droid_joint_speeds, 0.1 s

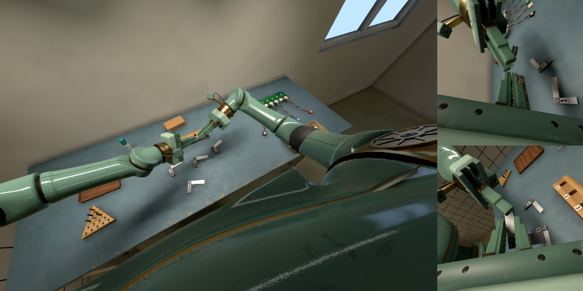R joints 33 31 -30 76 -106 100 -82, 450 -138 178, -14 90 -42, 84 -11 -52, 15. L joints 71 22 -109 94 -18 -14 -152, 449 -97 175, 33 -85 -41, -49 21 -84, 1. Torso joints 431. Camera 100 -33 655, 48 -25 -84, -47 -88 0

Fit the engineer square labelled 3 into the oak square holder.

[0.00, 0.00, 0.00, -0.02, 0.01, 0.01, -0.03, 0.50, 0.00, 0.00, 0.00, 0.00, 0.00, 0.00, 0.00, 1.00, 0.000]
